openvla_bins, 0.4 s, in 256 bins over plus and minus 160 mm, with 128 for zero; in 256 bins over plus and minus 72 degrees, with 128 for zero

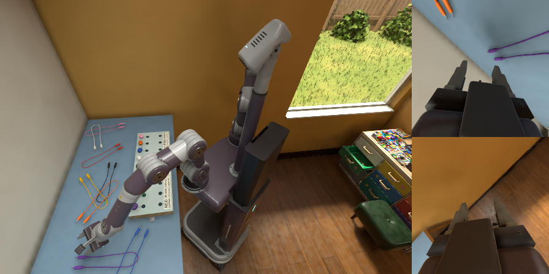R 277 -268 1399, 8 22 97, 89 42 -16, 60. L -505 448 843, -72 55 43, 52 83 -20, 59. Base. Camera 1043, 5 -71 -70

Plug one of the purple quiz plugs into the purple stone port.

128 128 128 128 128 128 164 109 160 110 90 144 158 160 128 128 128
